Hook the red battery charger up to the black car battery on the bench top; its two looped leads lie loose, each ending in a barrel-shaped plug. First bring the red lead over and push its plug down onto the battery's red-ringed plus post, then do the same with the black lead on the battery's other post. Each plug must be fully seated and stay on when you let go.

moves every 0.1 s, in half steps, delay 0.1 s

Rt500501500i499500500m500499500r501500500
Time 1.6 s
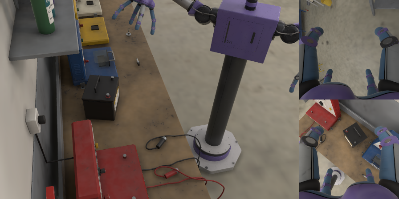C545 R482710607464582457482540590195t500390679i609500679m500609679r391500679 L705742514498581441406518529195t500610679i610500679m500390679r390500679

R499506490497502492500t500512500i488500500m500488500r512500500
R499514476490506483500
R498526458482510470500t500510499i489500499m500489499r511500499
R497534444476514459500t500506499i490500499m500490499r510500499
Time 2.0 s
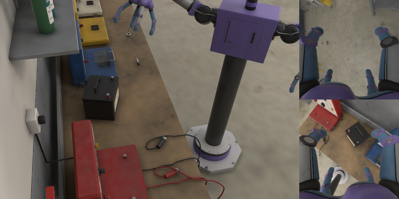C545 R483712603469583454489545588177t500402679i598500679m500598679r402500679 L705742514498581441406518529195t500610679i610500679m500390679r390500679

R495538434474516453500t500505500i489500500m500489500r511500500
R497540430473516451500t500506500i488500500m500488500r512500500
R496542428473516451500t500507500i487500500m500487500r513500500
R494542426473516451500t500508500i488500500m500488500r512500500
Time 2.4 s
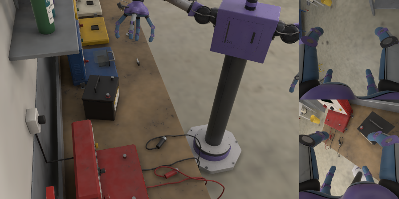C545 R483721589493580441518559579156t500409679i585500679m500585679r415500679 L705742514498581441406518529195t500610679i610500679m500390679r390500679

R494540426473516449500t500508500i488500500m500488500r512500500
R494540428473516449500t500509500i488500500m500488500r512500500
R495540430471516449500t500509500i488500500m500488500r512500500
R495540430471516449500t500510500i488500500m500488500r512500500
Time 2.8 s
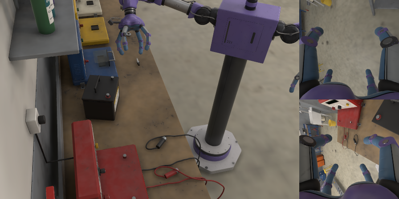C545 R483729573513567427550559564131t500420679i570500679m500570679r430500679 L705742514498581441406518529195t500610679i610500679m500390679r390500679

R495540432473516451500t500510500i488500500m500488500r512500500
R497540436473514451500t500512500i488500500m500488500r512500500
R498540442473514451500t500512500i488500500m500488500r512500500
R497542446474516453500t500512500i488500500m500488500r512500500
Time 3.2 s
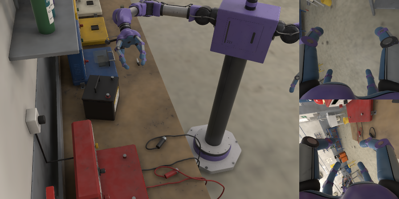C545 R483737559526544414576545546103t500433679i556500679m500556679r444500679 L705742514498581441406518529195t500610679i610500679m500390679r390500679

R499542448474516453500t500512500i488500500m500488500r512500500
R502542451471516451500t500512500i488500500m500488500r512500500
R502544453471516451500t500512500i488500500m500488500r512500500
R502546457471516451500t500512500i488500500m500488500r512500500
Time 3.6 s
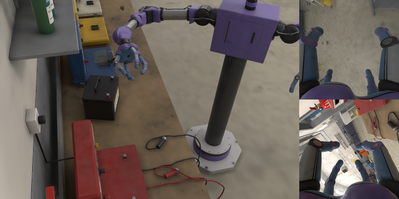C545 R484745548527516405593521530073t500449679i542500679m500542679r458500679 L705742514498581441406518529195t500610679i610500679m500390679r390500679

R505544459471516449500t500512500i489500500m500489500r511500500
R505546465473516449500t500512500i494500500m500494500r506500500
R506544467473516451500t500512500i496500500m500496500r504500500
R504544467471516451500t500502499i494500498m500494498r506500498
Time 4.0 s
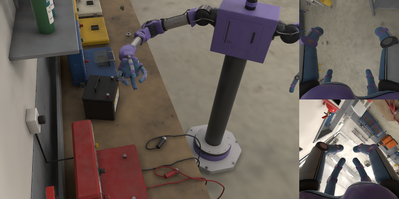C545 R484754539517488402598488518047t500464679i531500679m500531679r469500679 L705742514498581441406518529195t500610679i610500679m500390679r390500679

R503544465471516449500t500510495i480500491m500480491r520500491
R505546465473516449500t500503499i496500498m500496498r504500498
R505546463475514449500t500513496i487500493m500487493r513500493
R503546459475512449500t500517492i481500488m500481488r519500488
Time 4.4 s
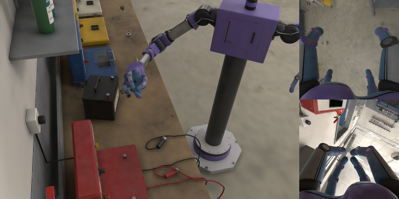C545 R485762532497466406588455513027t500472676i519500675m500519675r481500675 L705742514498581441406518529195t500610679i610500679m500390679r390500679

R502544455475512447500t500497502i506500503m500506503r494500503
R504544451477512447500i517500508m500516508r484500508
R503542447477510447500t500489507i518501509r482501509
R503542445477510447500m500509504
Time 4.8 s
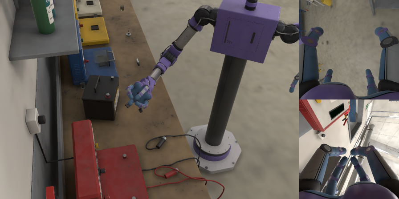C545 R484772522474456414566427518031t500473677i523500676m500523677r477500676 L705742514498581441406518529195t500610679i610500679m500390679r390500679

R505542445477510447500
R505542445479508446500
R505540445478508444500
R505538445478510444500
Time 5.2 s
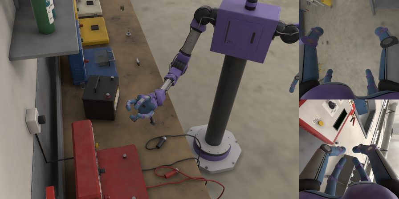C545 R485781511452458423533410529037t500471679i529500679m500528679r471500679 L705742514498581441406518529195t500610679i610500679m500390679r390500679

R507538447480510444500
R507536449480510444500
R508534453482510444500
R512532454484510444500
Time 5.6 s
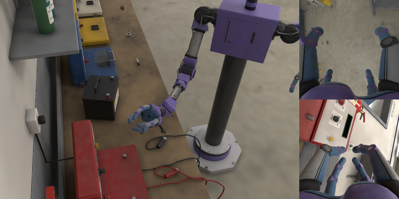C545 R486789500432471432497409542037t500471679i529500679m500528679r471500679 L705742514498581441406518529195t500610679i610500679m500390679r390500679

R514530456484510444500
R517530457484510442500
R521528459486510441500
R525526462486508441500
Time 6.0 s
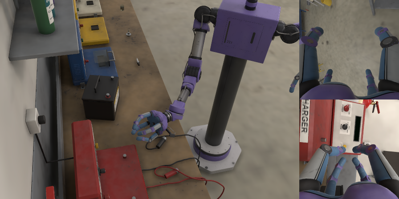C545 R490796490421495439464423553037t500471679i529500679m500528679r471500679 L705742514498581441406518529195t500610679i610500679m500390679r390500679

R530524468486508441500
R535524473486508441500
R543524474486508443500
R548522480486508443500
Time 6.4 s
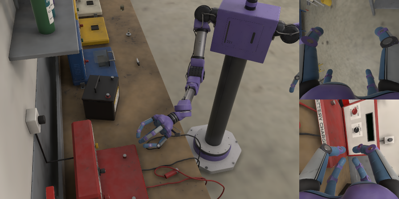C545 R497803484422523443439451563037t500471679i529500679m500528679r471500679 L705742514498581441406518529195t500610679i610500679m500390679r390500679

R552522483486506441500
R555524487486506441500
R557524488486508443500
R559524490486508443500
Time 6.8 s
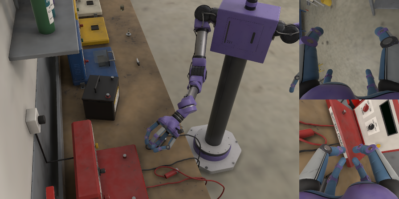C545 R509809481434549443429487569037t500471679i529500679m500528679r471500679 L705742514498581441406518529195t500610679i610500679m500390679r390500679

R561526492486508443500
R562526496486508443500
R560524496486508443500
R558526498489508445500
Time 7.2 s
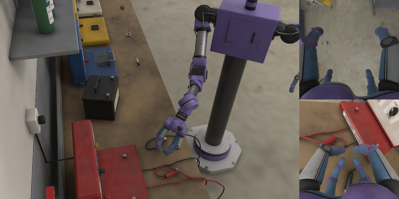C545 R524815479456567440436523573037t500471679i529500679m500528679r471500679 L705742514498581441406518529195t500610679i610500679m500390679r390500679

R548524500489508451500
R536516499493506463500
R520510501497502478500
R508504501499500490500
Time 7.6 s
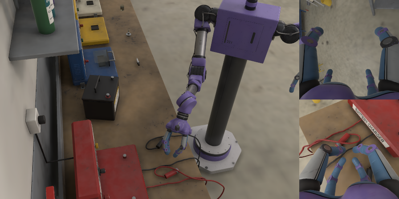C545 R534819479475574438451546574037t500471679i529500679m500528679r471500679 L705742514498581441406518529195t500610679i610500679m500390679r390500679

hold
hold
R498502500
hold
hold
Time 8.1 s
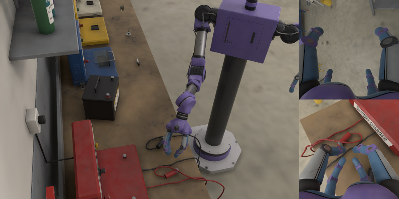C545 R535820479477574437452547574037t500471679i529500679m500528679r471500679 L705742514498581441406518529195t500610679i610500679m500390679r390500679

R490506489
R481512476500498500500
R469518464500494500500
R466522458500494500500
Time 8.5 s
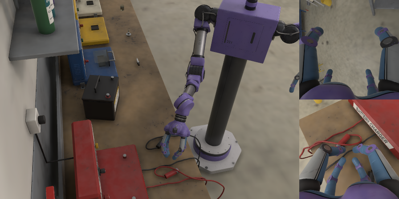C545 R532822475478575437451547573037t500471679i529500679m500528679r471500679 L705742514498581441406518529195t500610679i610500679m500390679r390500679

R468524460498496502500
R477524463t500506500i495500500m500495500r505500500
R486522468
R488516471t500506500i495500500m500495500r505500500
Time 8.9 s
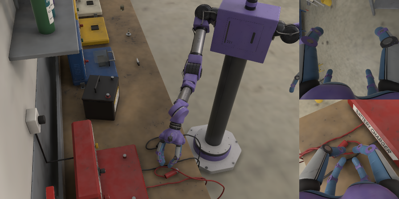C545 R526827467479574437449547572032t500474679i527500679m500526679r473500679 L705742514498581441406518529195t500610679i610500679m500390679r390500679

R491512479t500506500i494500500m500495500r506500500
R494506485t500506500i495500500m500495500r505500500
Rt500506500i494500500m500494500r506500500
R500500498t500506500i494500500m500494500r506500500
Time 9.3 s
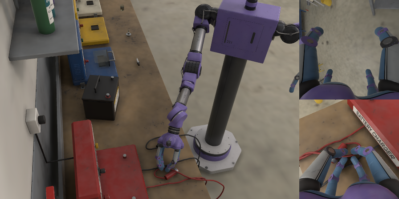C545 R525829462479574436449547572019t500482679i521500679m500521679r479500679 L705742514498581441406518529195t500610679i610500679m500390679r390500679

Rt500506500i494500500m500494500r506500500
Rt500507499i494500499m500494499r507500499
Rt500508498i493500499m500493499r503500498
R500498500t500505498i493500499m500492498
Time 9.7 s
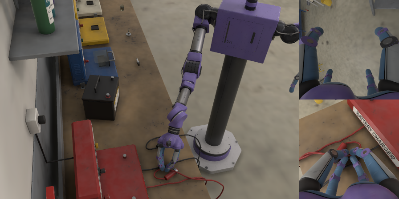C545 R525829462479574436449547572012t500486681i516500680m501517681r482501681 L705742514498581441406518529195t500610679i610500679m500390679r390500679

Rt500503498i492500499m499496498r503499498
Ri491500498
Rt500507497i492500496m500490495r507498497
R500496500t500512494i487500491m501483492r514499493
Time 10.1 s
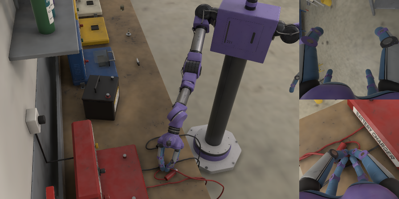C545 R525829462479574436449547572011t500486681i512500681m499517681r481501680 L705742514498581441406518529195t500610679i610500679m500390679r390500679

R500480500t500516492i481500487m501477488r520499489
R500462500t500516491i478500486m500476486r521499488
R502448500i480501487
R502438502502500498500
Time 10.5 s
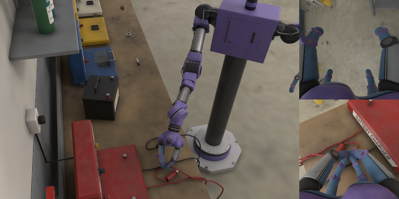C545 R525823462479574436449547572006t500489680i510499679m500515681r483502679 L705742514498581441406518529195t500610679i610500679m500390679r390500679

R503428506504504497500
R503422510506508497500
R508422513508512497500i481501488
R508426515508512497500
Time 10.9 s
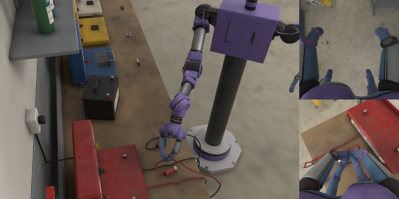C545 R525808464477576439452546575006t500489680i510499679m500515681r483502679 L705742514498581441406518529195t500610679i610500679m500390679r390500679

R508440513506510497500
R505458509506508497500
R503478504
hold
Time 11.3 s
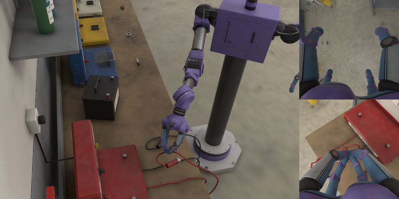C545 R527797467475579444458544580006t500489680i510499679m500515681r483502679 L705742514498581441406518529195t500610679i610500679m500390679r390500679

R500500500
hold
hold
hold
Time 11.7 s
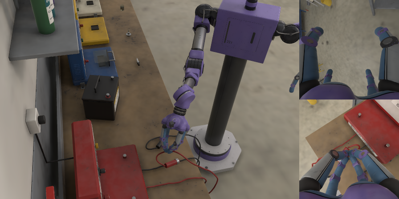C545 R527796467475579444459543580006t500489680i510499679m500515681r483502679 L705742514498581441406518529195t500610679i610500679m500390679r390500679

hold
hold
hold
hold
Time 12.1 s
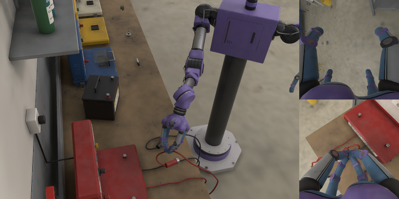C545 R527796467475579444459543580006t500489680i510499679m500515681r483502679 L705742514498581441406518529195t500610679i610500679m500390679r390500679

hold
hold
hold
hold
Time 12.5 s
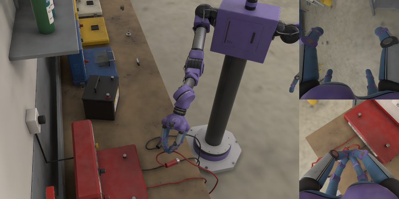C545 R527796467475579444459543580006t500489680i510499679m500515681r483502679 L705742514498581441406518529195t500610679i610500679m500390679r390500679

hold
hold
R500500502
R503500508500508498500
R508502513501516496500
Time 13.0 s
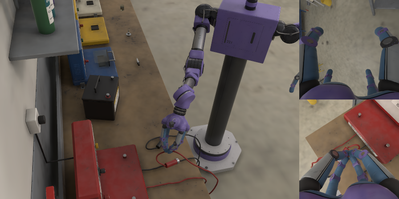C545 R527796467475579444459543580006t500489680i510499679m500515681r483502679 L705742514498581441406518529195t500610679i610500679m500390679r390500679

R515504518503524492500
R515504522505530489500
R516504526507534489500
R516504526507536491500
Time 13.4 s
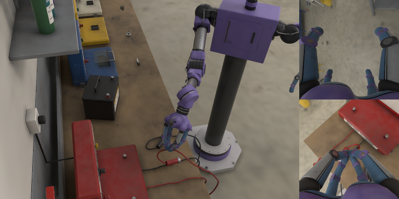C545 R529797471470581450475544586006t500489680i510499679m501515681r483502679 L705742514498581441406518529195t500610679i610500679m500390679r390500679

R518504526507536491500
R518506526507536489500
R516506526507536489500
R516506526507536489500
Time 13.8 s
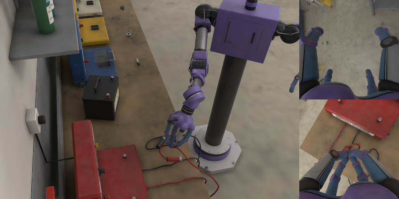C545 R532799477465586462502541591006t500489680i510499679m501515681r483502679 L705742514498581441406518529195t500610679i610500679m500390679r390500679

R516506526507536489500
R514506526507536489500
R513508524507536489500
R513510522507536489500
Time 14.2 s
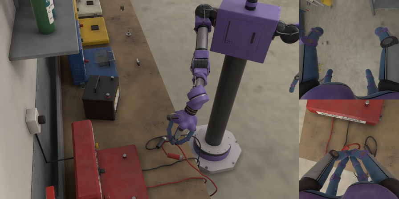C545 R535800484463590476530536589006t500489680i510499679m501515681r483503679 L705742514498581441406518529195t500610679i610500679m500390679r390500679

R513512522507536489500
R513510520505536489500
R513512520505536489500
R511512521507536489500
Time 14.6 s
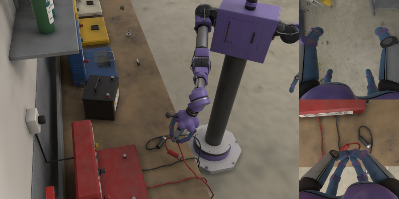C545 R538803489466593489555529578006t500489680i510499679m501515681r483503679 L705742514498581441406518529195t500610679i610500679m500390679r390500679

R509512523507534489500
R509510521505532489500
R508508515503526492500
R505504509503518496500
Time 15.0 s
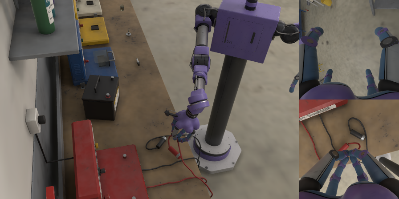C545 R540806494472596501575521562006t500489680i510499679m501515681r483503679 L705742514498581441406518529195t500610679i610500679m500390679r390500679

R503502506
R500502502500502498500
hold
hold
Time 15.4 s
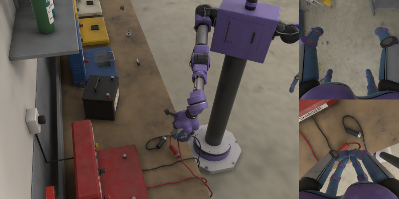C545 R541807496475597505581518556006t500489680i510499679m501515681r483503679 L705742514498581441406518529195t500610679i610500679m500390679r390500679

hold
hold
hold
R498512502
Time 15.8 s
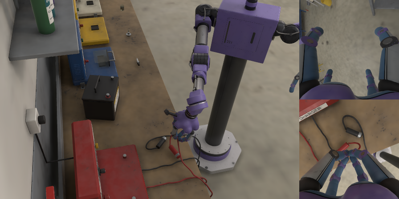C545 R541807496475597505581518556006t500489680i510499679m501515681r483503679 L705742514498581441406518529195t500610679i610500679m500390679r390500679

R499528506
R505540507500496500500
R513542504500490500500
R521542503500484500500
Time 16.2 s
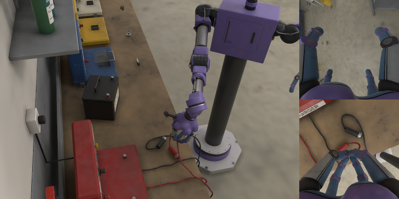C545 R541812497475597505580518557006t500489680i510499679m501515681r483503679 L705742514498581441406518529195t500610679i610500679m500390679r390500679

R525540503500482500500
R527540503500482498500
R527538503500482498500
R525540503498482500500
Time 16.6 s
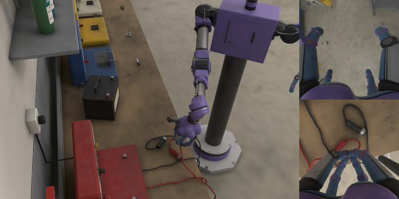C545 R546821497475597502572518567006t500489680i510499679m501515681r483502679 L705742514498581441406518529195t500610679i610500679m500390679r390500679

R523540503500484500500
R512534502500488500500t500508494i489501492m499485490r512498492
R506524501500492498500t500495497i504501497m499499495r500498497
R502516502t500486500i514501500m499509498r492498500
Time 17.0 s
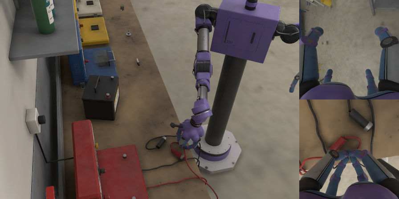C545 R550829498475597499564518575007t500489680i510499679m501515681r484502679 L705742514498581441406518529195t500610679i610500679m500390679r390500679

R500506500500498500500t500486500i516502501m500511499r492498500
Ri516503503m500511501r492498501
Rt500497500i512502502m500505501r496499501
Ri503501501r499500500
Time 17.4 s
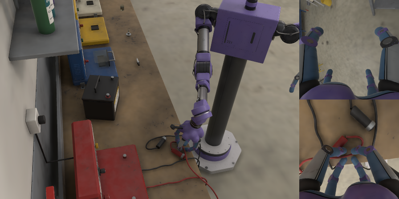C545 R551831498475597498562517576030t500474679i524500678m500524678r476500679 L705742514498581441406518529195t500610679i610500679m500390679r390500679

Rt500501500i498500500
hold
R500496500t500493500i505499500m500507500r493500500
R502478500498504498500t500489500i510500500m500511500r489500500
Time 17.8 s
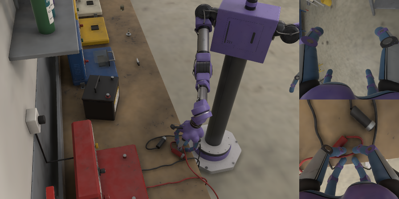C545 R551831498475597498562517576032t500475679i527500679m500526679r474500679 L705742514498581441406518529195t500610679i610500679m500390679r390500679

R504460499498510498500
R500456500497518496500
R496460497495526495500
R490474497495530495500
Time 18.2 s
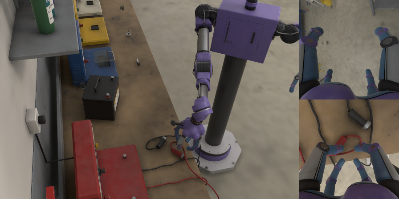C545 R551824498477597498568518571052t500464679i536500679m500536679r464500679 L705742514498581441406518529195t500610679i610500679m500390679r390500679

R487486496495530495500
R485492496493530495500
R483492496493530495500
R485492496493532495500
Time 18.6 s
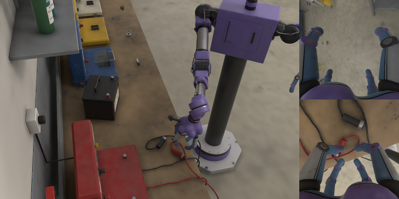C545 R549820497480598499583517553053t500464679i537500679m500537679r464500679 L705742514498581441406518529195t500610679i610500679m500390679r390500679

R485492494493532495500
R485492494493530495500
R485490496493530493500
R485494496493530493500
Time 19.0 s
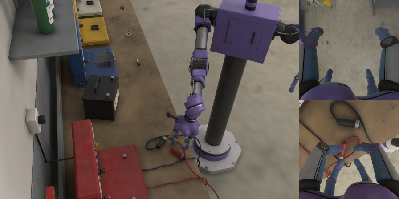C545 R546818496484599498594516531053t500464679i537500679m500537679r464500679 L705742514498581441406518529195t500610679i610500679m500390679r390500679

R485492496493530495500
R485490496493530495500
R485492496493532495500
R485494496493530495500
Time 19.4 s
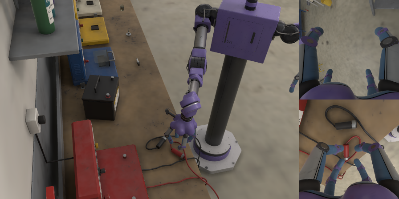C545 R543816495488599496599512508053t500464679i537500679m500537679r464500679 L705742514498581441406518529195t500610679i610500679m500390679r390500679

R487494496493528495500
R489492495496522497500
R494496497497514496500
R498498498498508498500
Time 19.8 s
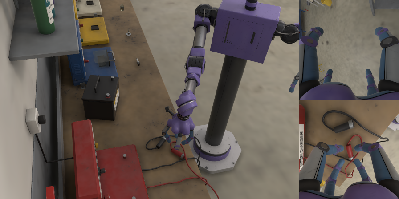C545 R540815494491599494599509487053t500464679i537500679m500537679r464500679 L705742514498581441406518529195t500610679i610500679m500390679r390500679

hold
hold
R500500500500498500500
R500506498500492500500
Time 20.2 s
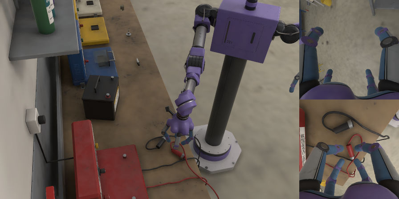C545 R540815493491599494598508483053t500464679i537500679m500537679r464500679 L705742514498581441406518529195t500610679i610500679m500390679r390500679

R497512496500488500500
R497516496500482500500
R497520494500478500500
R497522494500478500500
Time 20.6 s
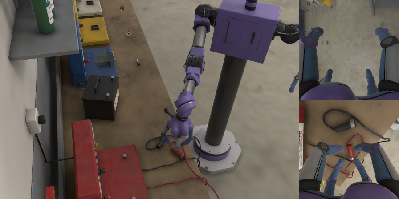C545 R539817493492599493599508492053t500464679i537500679m500537679r464500679 L705742514498581441406518529195t500610679i610500679m500390679r390500679

R497522494500478500500
R497530496500482500500
R499538496500490500500
R503542496
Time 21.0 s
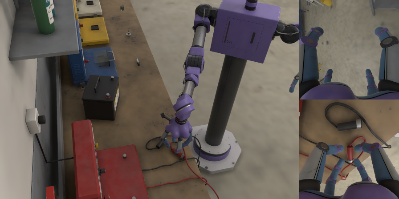C545 R539822492493599493599508508053t500464679i537500679m500537679r463500679 L705742514498581441406518529195t500610679i610500679m500390679r390500679

R505538495498498500500
R507530495
R507524495t500505500i495500500m500495500r505500500
R507518493
